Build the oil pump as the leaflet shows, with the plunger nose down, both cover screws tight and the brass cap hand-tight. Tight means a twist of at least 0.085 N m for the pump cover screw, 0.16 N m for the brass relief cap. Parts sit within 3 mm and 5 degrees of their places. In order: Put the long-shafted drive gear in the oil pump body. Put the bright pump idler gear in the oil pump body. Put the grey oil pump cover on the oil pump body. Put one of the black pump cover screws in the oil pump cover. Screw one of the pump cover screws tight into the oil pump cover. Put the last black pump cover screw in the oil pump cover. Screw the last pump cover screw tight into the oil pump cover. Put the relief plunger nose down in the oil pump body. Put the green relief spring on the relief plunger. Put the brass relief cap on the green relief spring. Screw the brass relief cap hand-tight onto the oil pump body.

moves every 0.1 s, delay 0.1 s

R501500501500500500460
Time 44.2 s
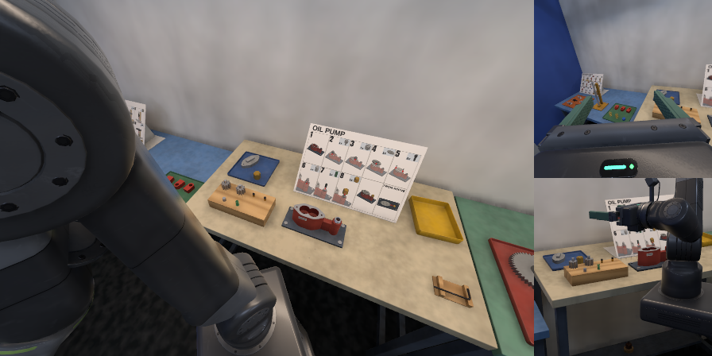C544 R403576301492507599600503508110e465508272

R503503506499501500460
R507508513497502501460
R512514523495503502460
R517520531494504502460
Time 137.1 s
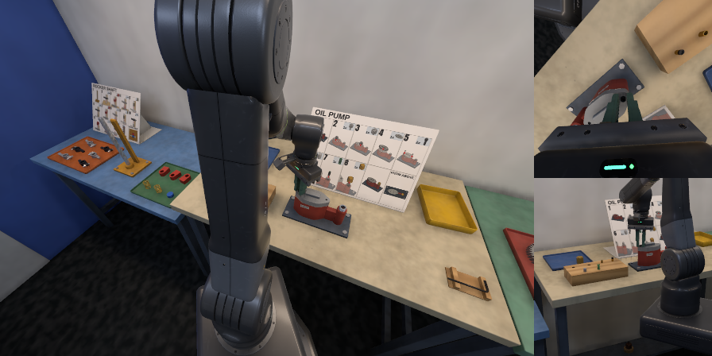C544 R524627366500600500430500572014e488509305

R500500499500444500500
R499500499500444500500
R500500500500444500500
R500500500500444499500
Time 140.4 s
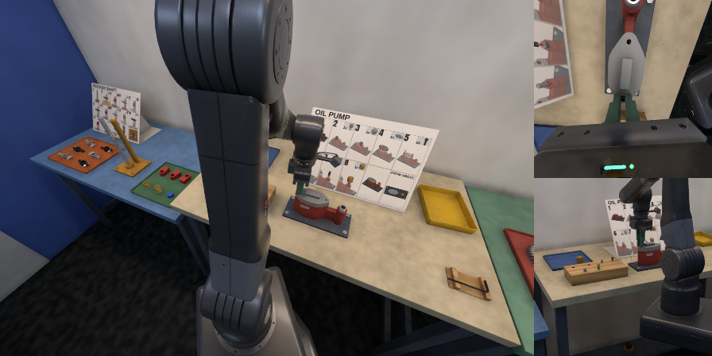C544 R524628366500600500458500409008e488509305

R500500499500556500500
R500500499500556500500
R500500499500555500500
R500500499500555500500
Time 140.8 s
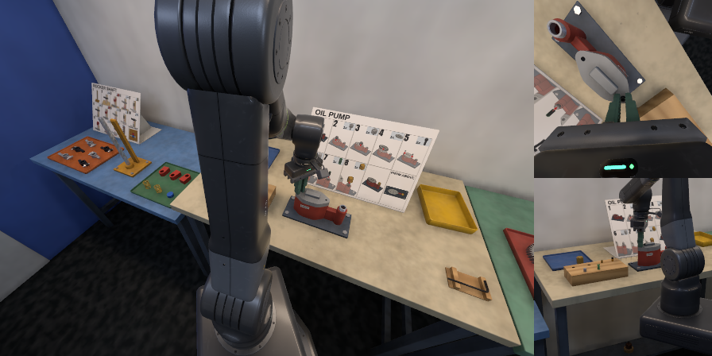C544 R524628366500600500408500460008e488509305

R500500499500556500500
R500500499500556500500
R500500499500556500500
R500500499500556500500
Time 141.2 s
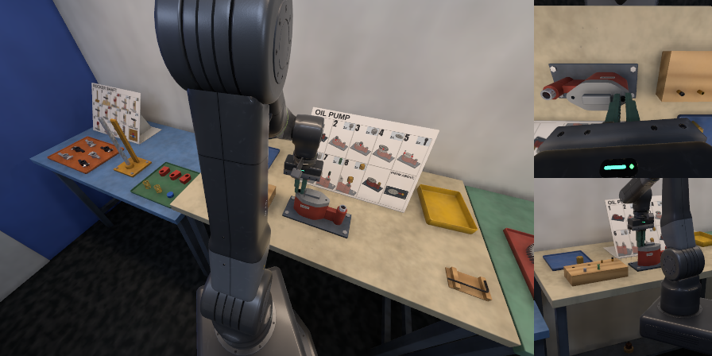C544 R524628366500600500409500541008e488509305

R500500499500556500500
R500500499500556500500
R500500499500556500500
R500500499500556500500
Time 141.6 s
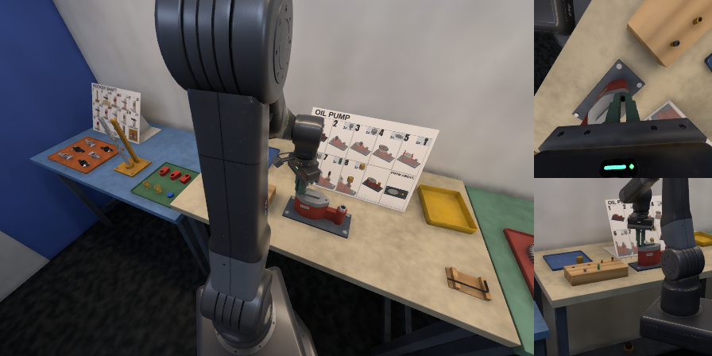C544 R524628366500600500469500595008e488509305

R500500499500556500500
R500500499500555500500
R500500499500555500500
R500500499500556500500
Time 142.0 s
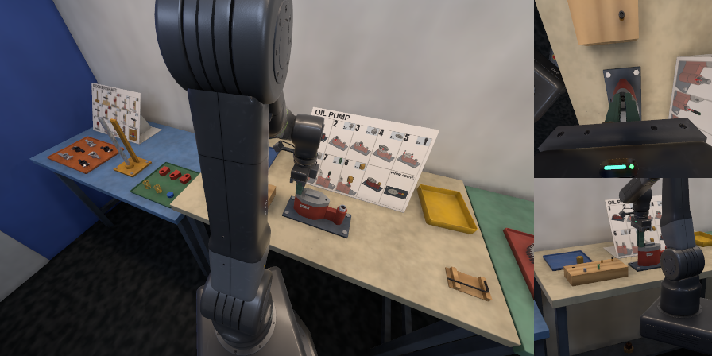C544 R524628366500600500549500587008e489509305

R500500499500556500500
R500500499500556500500
R500500499500552500500
R500500499500533500500
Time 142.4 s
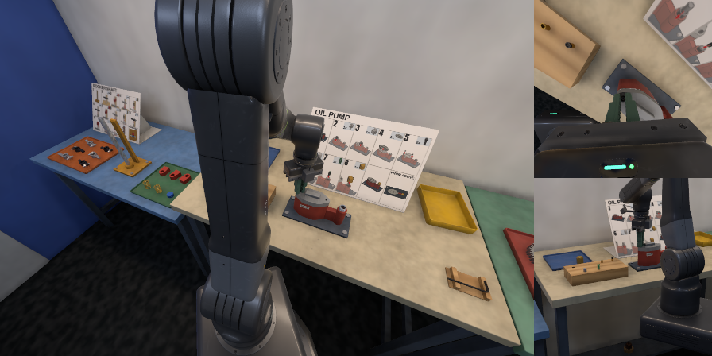C544 R524628366500600500597500523008e489509305

R500500499500512500500
hold
R500500499500500500500
R500500499500500500514
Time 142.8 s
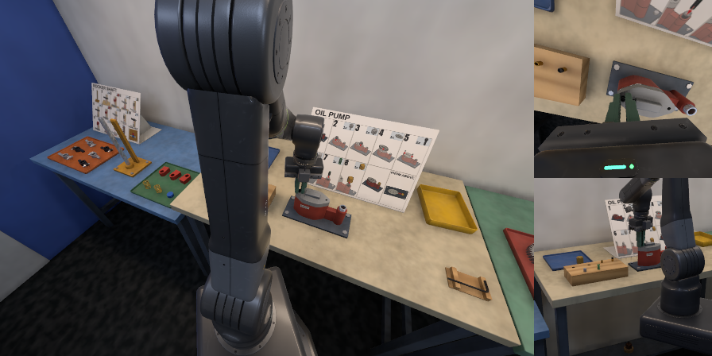C544 R524628366500600500600500493008e489509305

R500500499500500500506
hold
hold
hold
hold
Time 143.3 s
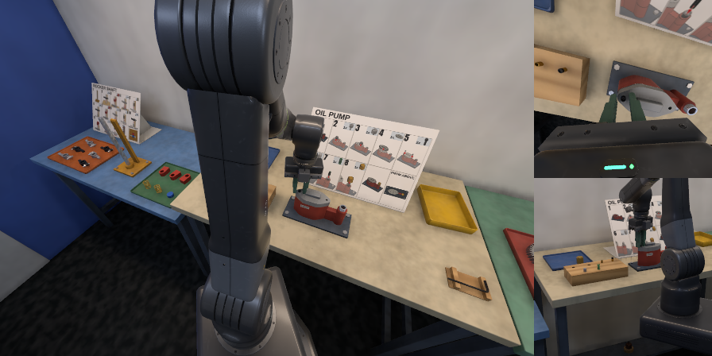C544 R524628366500600500600500493014e489509305

R500500500500495500500
R500500500500476500500
R499500500500456500500
R499500500500446500500
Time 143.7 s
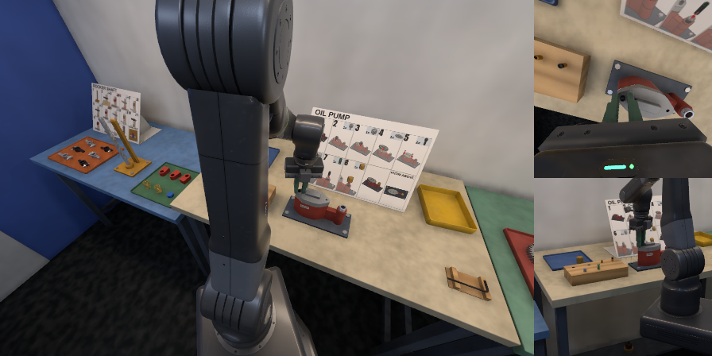C544 R524628366500600500599500517014e488509306

R499500500500444500500
R500500500500444500500
R500500499500445500500
R499500499500445500500
